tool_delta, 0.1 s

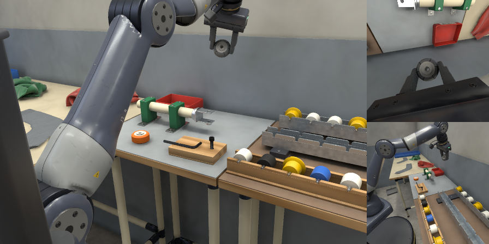R 106 154 973, -7 89 45, -93 -22 29, 48. Base. Camera 384, -2 37 93, 100 5 0

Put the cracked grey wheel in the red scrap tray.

R482518507509498447490
